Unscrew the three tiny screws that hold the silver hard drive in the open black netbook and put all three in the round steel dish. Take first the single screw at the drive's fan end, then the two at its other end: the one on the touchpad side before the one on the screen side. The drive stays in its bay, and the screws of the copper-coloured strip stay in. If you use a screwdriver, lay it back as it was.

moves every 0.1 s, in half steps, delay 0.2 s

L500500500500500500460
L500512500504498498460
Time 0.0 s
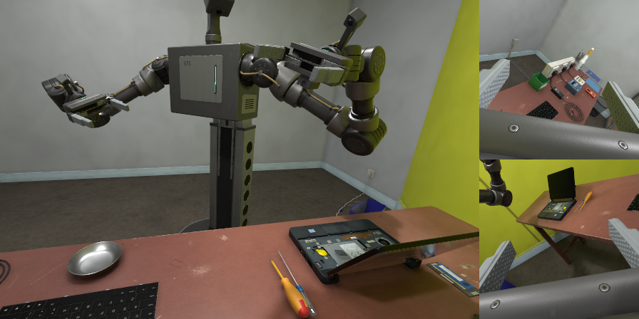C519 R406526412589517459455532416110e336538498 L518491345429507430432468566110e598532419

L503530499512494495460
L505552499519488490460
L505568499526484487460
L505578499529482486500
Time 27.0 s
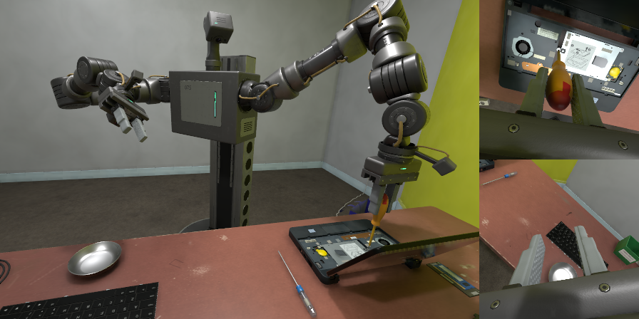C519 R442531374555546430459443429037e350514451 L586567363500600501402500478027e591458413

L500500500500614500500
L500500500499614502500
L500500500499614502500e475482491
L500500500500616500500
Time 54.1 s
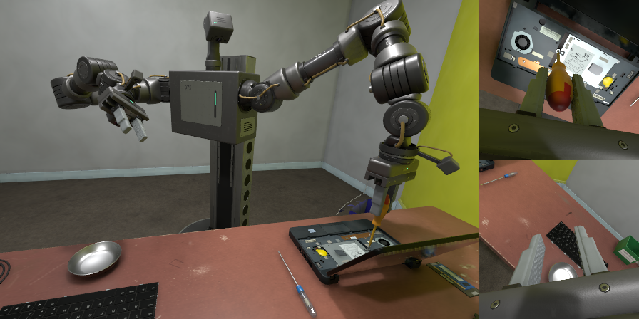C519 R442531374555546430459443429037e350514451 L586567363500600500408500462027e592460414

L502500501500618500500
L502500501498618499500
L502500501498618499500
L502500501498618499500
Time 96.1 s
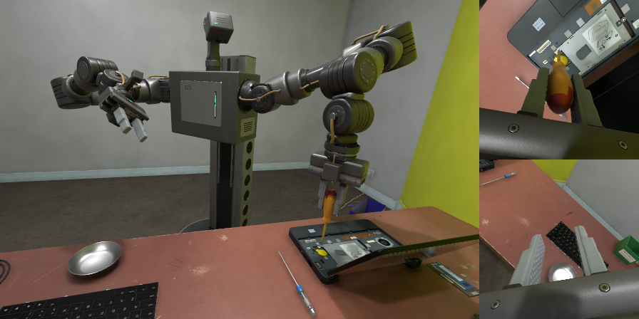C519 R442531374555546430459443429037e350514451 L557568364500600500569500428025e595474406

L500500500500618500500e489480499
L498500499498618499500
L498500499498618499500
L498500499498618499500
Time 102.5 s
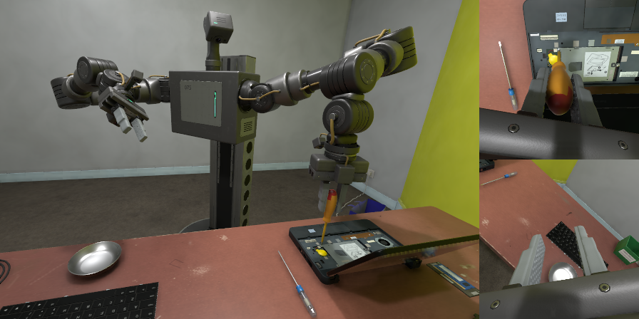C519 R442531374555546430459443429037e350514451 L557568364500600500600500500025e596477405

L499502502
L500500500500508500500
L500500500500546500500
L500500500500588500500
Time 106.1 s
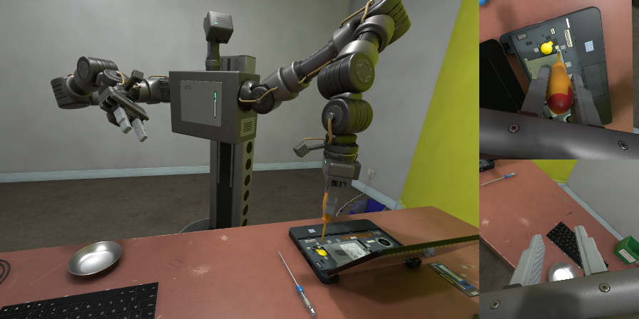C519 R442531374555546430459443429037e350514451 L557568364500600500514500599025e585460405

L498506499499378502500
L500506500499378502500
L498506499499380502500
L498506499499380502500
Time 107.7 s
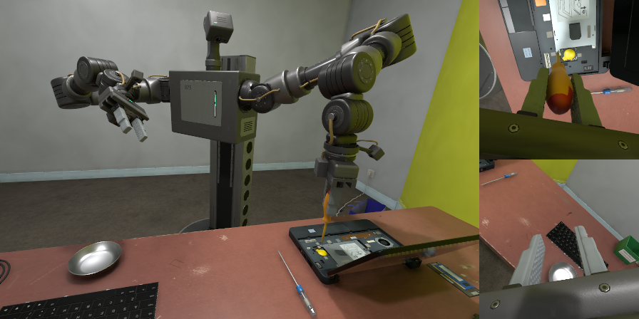C519 R442531374555546430459443429037e350514451 L557568364501600500501500400025e593471405

L500506500499382502500
L500506500499380502500
L499506502499380502500
L499506502499386502500
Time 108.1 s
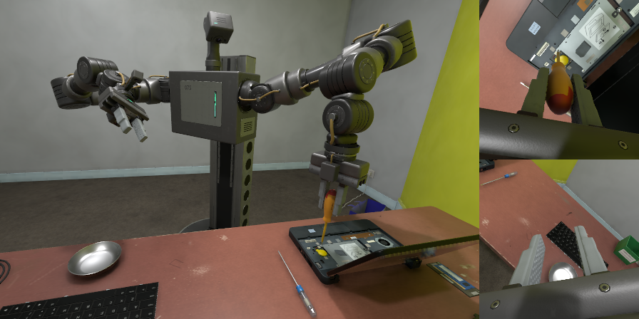C519 R442531374555546430459443429037e350514451 L557568364501600500574500432025e595474405

L499506502501424503500
hold
L498506499
hold
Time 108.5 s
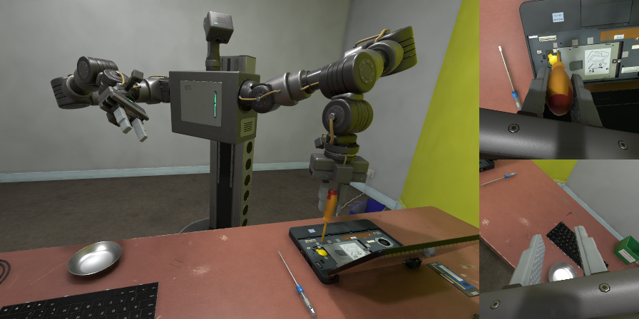C519 R442531374555546430459443429037e350514451 L557568364500600499600500497025e596477406

L498506499500500500500
hold
L500506500
hold
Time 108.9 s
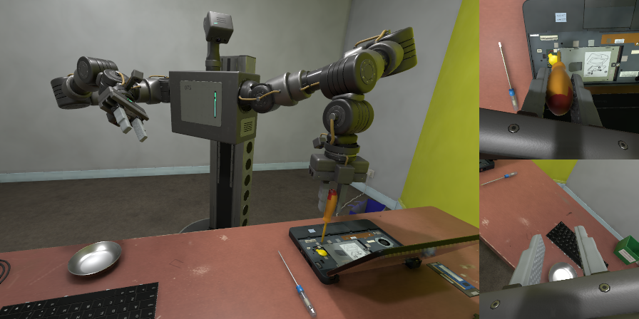C519 R442531374555546430459443429037e350514451 L557568364500600500600500499025e596477405

L500504500
L500502500
L500500500500524500500
L500500500500568500500
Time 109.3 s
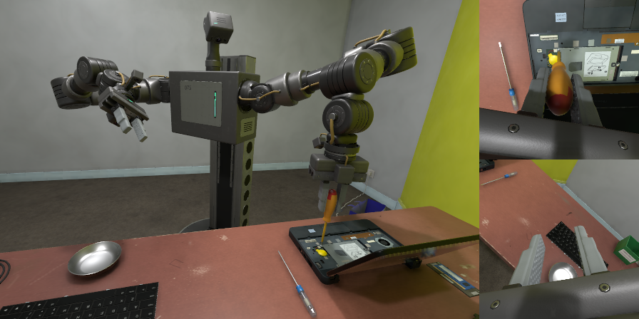C519 R442531374555546430459443429037e350514451 L557568364500600500600500499025e596477406

L500500500500602500500
L500500500500616500500
L498500499500616500500e489480499
L499500497500618500500
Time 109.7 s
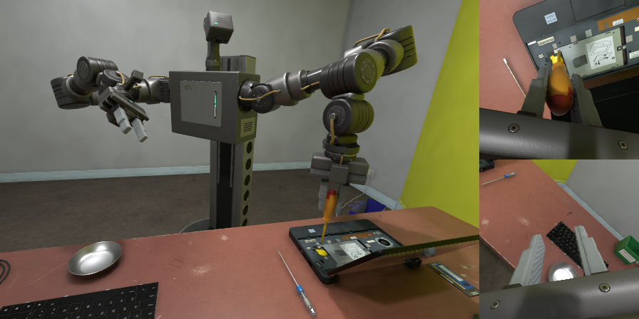C519 R442531374555546430459443429037e350514451 L557568364500600500592500461025e596476406

L499500497500620500500
L498500499498618499500
L498500499498618499500
L498500499498618499500
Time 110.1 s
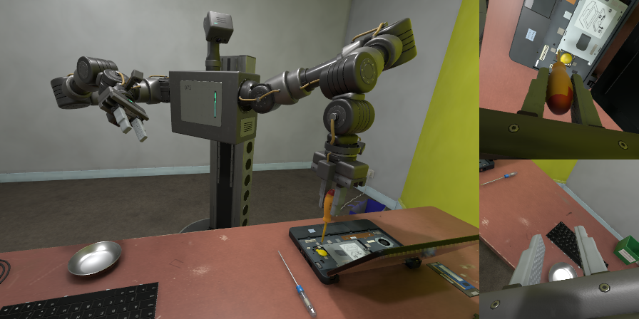C519 R442531374555546430459443429037e350514451 L557568364500600501535501406025e594472405

L501500498500618500500
L501500498497618501500
L500500500497618501500
L498500499497618501500
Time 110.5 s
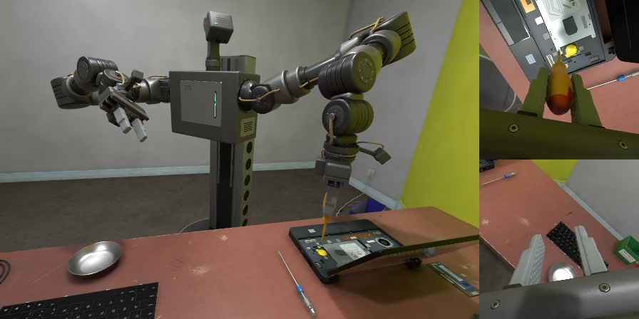C519 R442531374555546430459443429037e350514451 L557568364500600501455501411025e592469405

L498500499498618499500
L498500499498618499500e488480500
L498500499499618502500
L500500500499620502500
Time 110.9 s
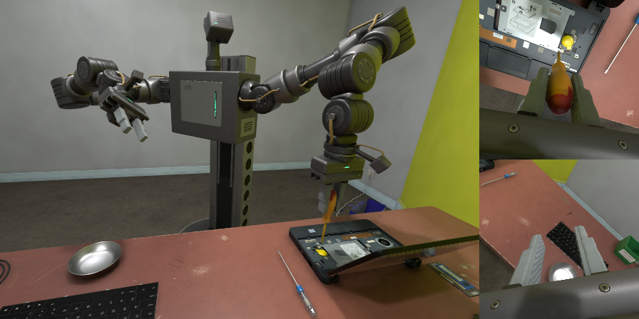C519 R442531374555546430459443429037e350514451 L557568364500600501404501472025e590467405

L499500502499620502500
L499500502499618502500
L500500500499618502500
L500500500500618500500
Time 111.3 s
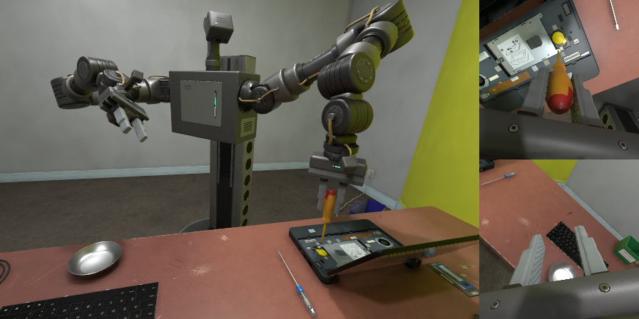C519 R442531374555546430459443429037e350514451 L557568364500600501414500551025e588464405

L500500500500620500500
L500500500499618502500
L500500500499618502500
L500500500499618502500e487484499
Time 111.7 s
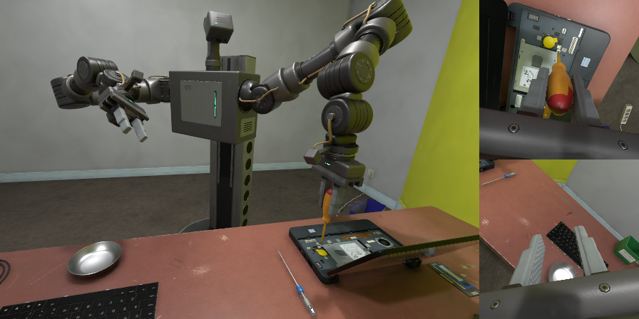C519 R442531374555546430459443429037e350514451 L557568364501600501479500598025e586461405

L500502500500594500500
L500506500498550499500
L500508500500492500500
L501508498499434502500
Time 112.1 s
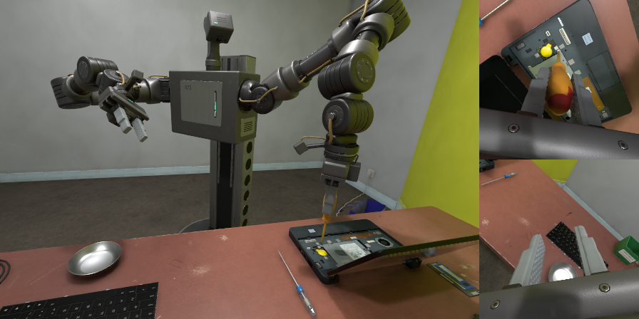C519 R442531374555546430459443429037e350514451 L557568364500600500553500585025e584458404

L501506498499396502500
L498508499499382502500
L498508499500378500500
L498508499500378500500
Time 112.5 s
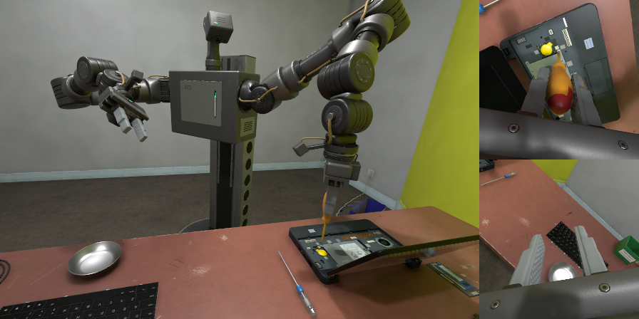C519 R442531374555546430459443429037e350514451 L557568364500600500524500597025e585460405

L498506499500378500500
L500506500499378502500
L500506500499380502500
L500508500499378502500e510516499
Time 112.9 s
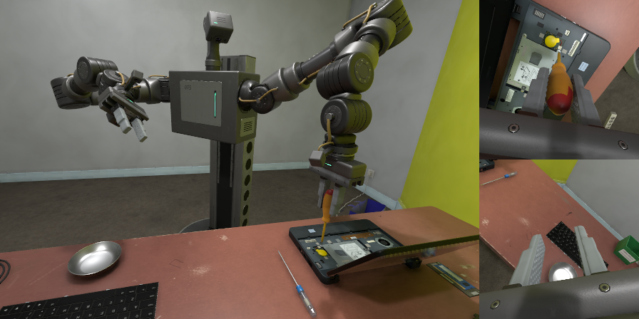C519 R442531374555546430459443429037e350514451 L557568364501600500445500584025e587462404

L498508499501378503500
L498508499501378503500
L498506499501378503500
L500506500501380503500
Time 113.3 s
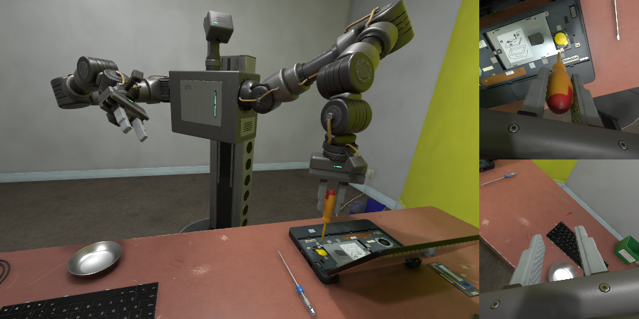C519 R442531374555546430459443429037e350514451 L557568364501600500401501517025e589465405

L500506500501378503500
L500506500499378502500
L500506500499378502500
L500506500501380503500
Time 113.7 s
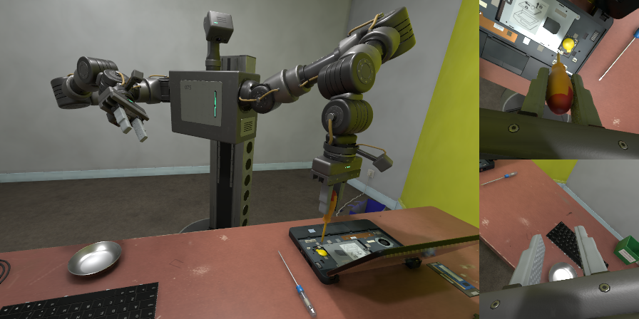C519 R442531374555546430459443429037e350514451 L557568364501600500420500440025e591468405

L498506499501378503500
L498506499501378503500
L500506500499380502500
L500506500499378502500e510516503
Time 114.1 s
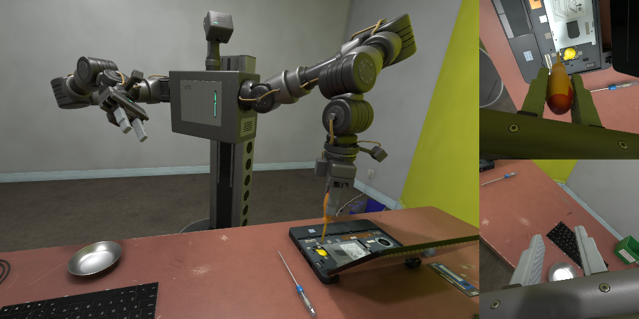C519 R442531374555546430459443429037e350514451 L557568364501600500490500400025e593471405

L500506500500380500500
L500506500500378500500
L499506502499378502500
L501506503499378502500
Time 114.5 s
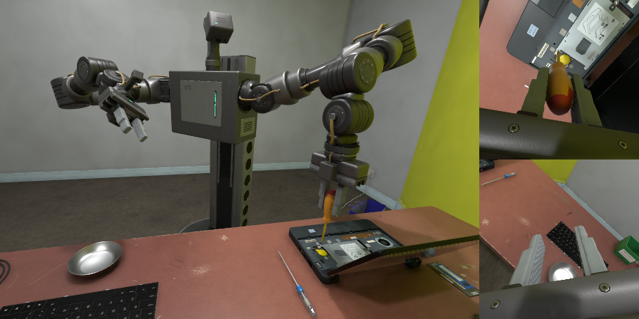C519 R442531374555546430459443429037e350514451 L557568364500600500566500425025e594474405

L499506502501404503500
L500506500501448503500
L500506500502482501500
hold
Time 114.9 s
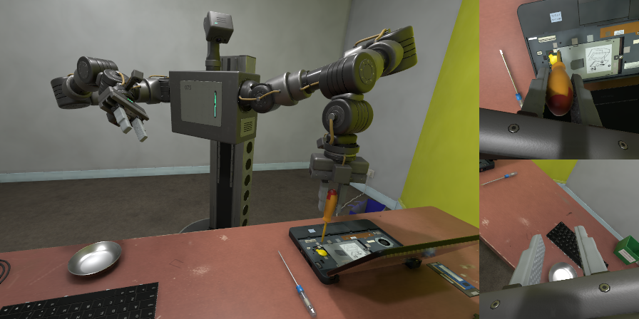C519 R442531374555546430459443429037e350514451 L557568364500600500600500492025e596477405

hold
hold
hold
L499504502
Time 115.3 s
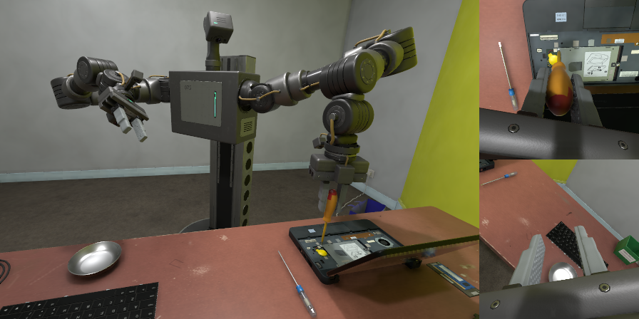C519 R442531374555546430459443429037e350514451 L557568364500600500600500500025e596477405

L499500502500506500500
L500500500500544500500
L500500500500584500500
L500500500500608500500
L500500500500614500500
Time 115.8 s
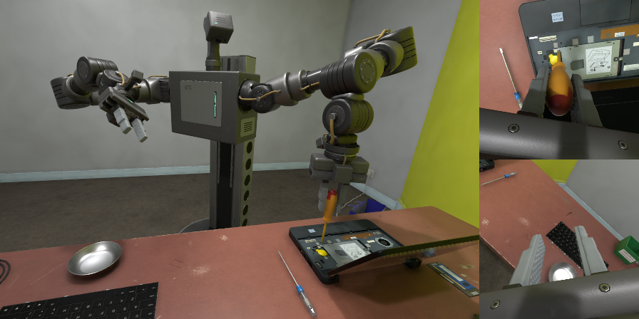C519 R442531374555546430459443429037e350514451 L557568364500600500598500481025e596477406

L500500500500614500500
L501500498500614500500e488480498
L499500497500614500500
L498500499498616499500
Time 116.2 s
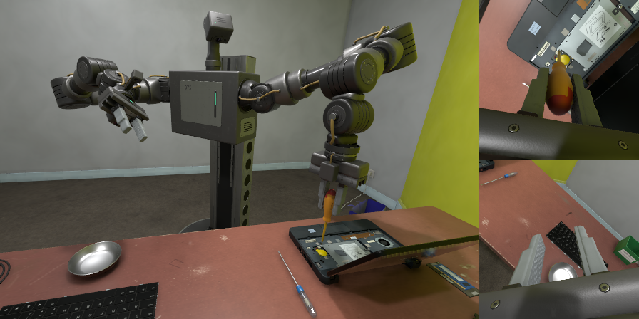C519 R442531374555546430459443429037e350514451 L557568364499600500556500417025e595475406

L498500499498616499500
L500500500498616499500
L501500498498614499500
L499500497498614499500
